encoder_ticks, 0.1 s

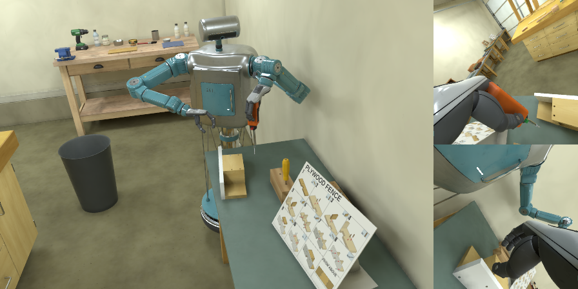R joints 78 42 -96 121 101 -18 -60, 356 32 183, 25 52 -82, -36 83 43, 40, tips 15 20 125, 21 74 125, 4 75 125. L joints 72 53 -28 95 69 -93 9, 544 347 367, 3 -4 -100, -96 29 -4, 34, tips 27 -21 124, 19 -73 125, 4 -68 124. Torso joints 331. Base. Camera 1979 823 1055, -80 -37 -47, -38 92 -8
2939,2526,957,3423,3195,1845,1370,40,15,20,125,21,74,125,4,75,125,2865,2653,1733,3131,2838,986,2154,34,27,-21,124,19,-73,125,4,-68,124,331,0,0,2048

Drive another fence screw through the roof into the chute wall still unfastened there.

2939,2527,956,3424,3195,1846,1371,40,15,20,124,21,75,125,4,74,125,2843,2612,1723,3114,2880,1016,2050,19,28,-44,118,19,-57,121,4,-62,121,332,0,0,2048
